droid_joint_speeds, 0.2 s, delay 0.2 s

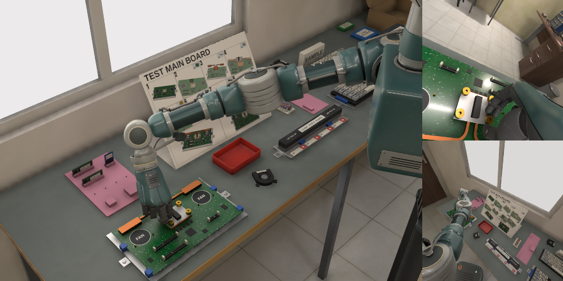R joints 72 -12 -84 22 106 -83 -103, 573 142 850, 6 -6 -100, -66 74 -9, 17, tips 15 31 124, 24 62 125, 7 63 125, -10 40 66, -22 39 59. Torso joints 733. Base. Camera 189 948 1802, 23 -75 -63, -96 -29 0

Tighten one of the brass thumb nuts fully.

[-0.06, 0.51, -0.06, 0.97, -0.01, 0.55, 1.01, 0.92, 0.003, -0.009, 0.000, 0.001, -0.005, 0.000, 0.000, -0.005, 0.000, 0.000, 0.000, 0.000, 0.000, 0.000, 0.000, -0.001, 0.000, 0.000, 0.00]
